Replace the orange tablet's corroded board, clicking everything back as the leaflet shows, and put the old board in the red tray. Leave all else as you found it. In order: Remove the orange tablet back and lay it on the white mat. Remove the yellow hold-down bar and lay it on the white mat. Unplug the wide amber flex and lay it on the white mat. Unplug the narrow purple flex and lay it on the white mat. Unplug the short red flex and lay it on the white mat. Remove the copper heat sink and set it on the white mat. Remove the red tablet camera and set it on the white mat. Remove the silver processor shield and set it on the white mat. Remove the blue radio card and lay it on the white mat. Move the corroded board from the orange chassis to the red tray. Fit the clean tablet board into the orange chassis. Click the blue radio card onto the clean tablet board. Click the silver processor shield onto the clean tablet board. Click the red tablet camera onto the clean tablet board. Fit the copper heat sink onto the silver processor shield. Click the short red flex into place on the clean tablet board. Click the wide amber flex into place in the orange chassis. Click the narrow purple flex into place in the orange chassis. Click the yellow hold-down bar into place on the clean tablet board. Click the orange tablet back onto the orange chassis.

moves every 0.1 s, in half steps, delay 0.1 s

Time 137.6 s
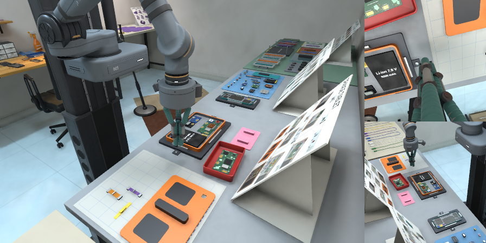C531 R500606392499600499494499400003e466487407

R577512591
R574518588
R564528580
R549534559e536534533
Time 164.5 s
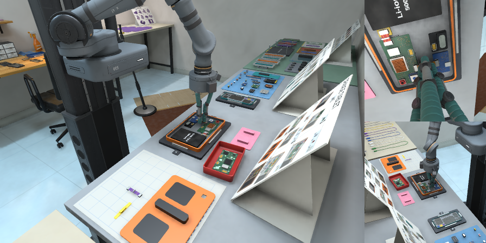C531 R520618443500600500400500505012e483499437

hold
hold
hold
R500500500
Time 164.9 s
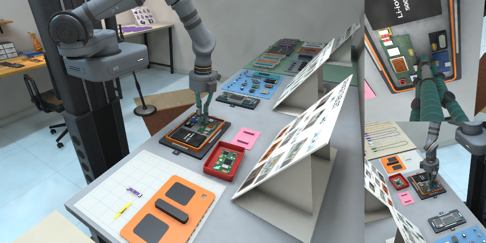C531 R520618443500600500400500505012e483498437

R500490500
R500474498
R488462482
R468458450
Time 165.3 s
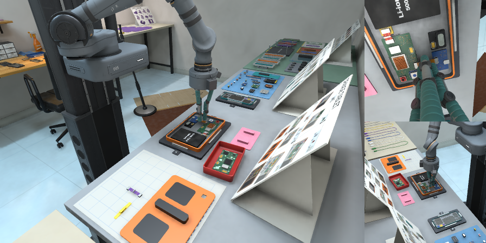C531 R520615443500600500400500505012e483497437

R451464423
R440474403
R435482396e445480441
R434488394
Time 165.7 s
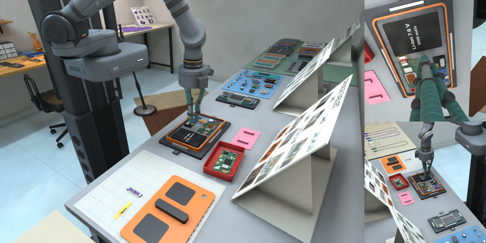C531 R509608425500600500400500505012e473488428

R432494395
R434498394
R434500392
R434502392
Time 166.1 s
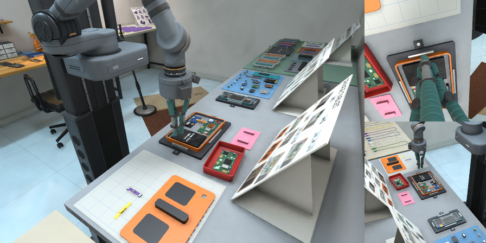C531 R495606402500600500400500505012e462486415

R432506393
R432510395e455516439
R435514396e455520441
R435518396e455524441
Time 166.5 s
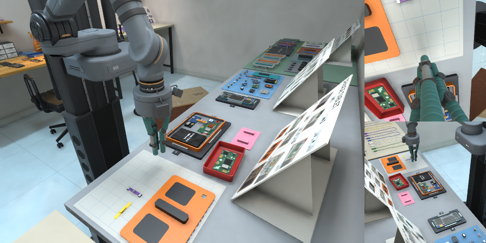C531 R480608379500600500400500505012e452487401

R438524400
R444532410500500500500
R457536432
R476536460
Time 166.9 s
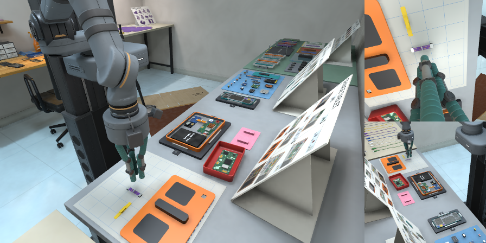C531 R468614359500600501400500505012e444493387

R492526483
R499512496
hold
hold
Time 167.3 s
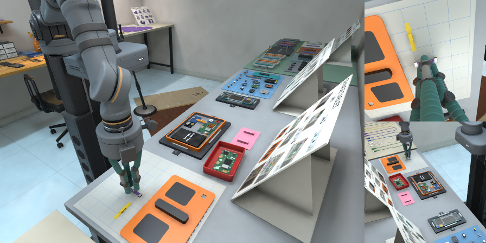C531 R466618355500600500400500505012e443498382

R500508500498502500500
R500518502500504500500
R500520502500504500500
R502516500
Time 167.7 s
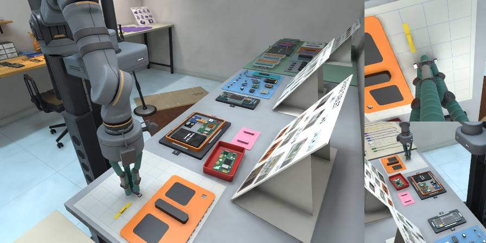C531 R465621355500600500400500507012e443499382

hold
R500502500
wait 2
R500500500500500500488
hold
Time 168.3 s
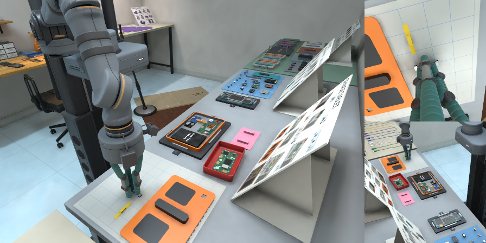C531 R466622355500600500400500507012e444500382

hold
hold
hold
hold
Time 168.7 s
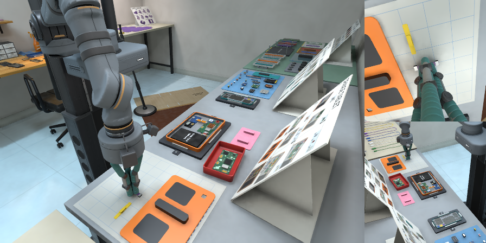C531 R466622355500600500400500507003e444500382

hold
hold
R500498500
R500492500
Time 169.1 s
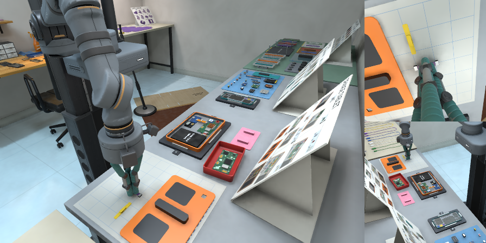C531 R466622355500600500400500507003e444500382

R500484500
R500476500
R500478500
R500488500
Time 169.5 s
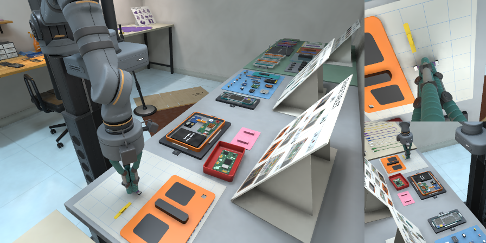C531 R466619355500600500400500507003e443498383

hold
R500500500
hold
R501492504
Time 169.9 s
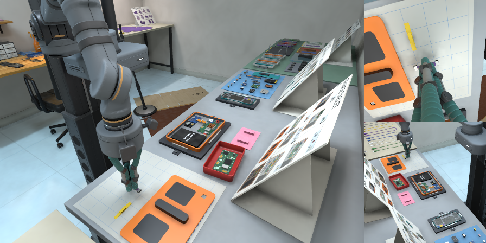C531 R466618355500600500400500507003e443497383

R507480511
R519468530
R536464559
R552466584e528470557
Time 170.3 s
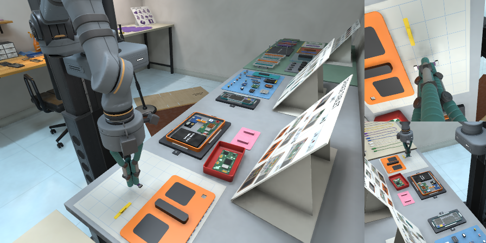C531 R467614358500600500400500507003e443493386

R562474599
R566482606
R566488608
R568492607
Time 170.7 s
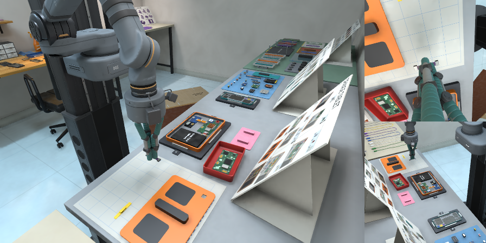C531 R480608378500600499400500507003e450487399

R566496608
R568500607502498500500
R568504607e547510561
R566508608e545514561
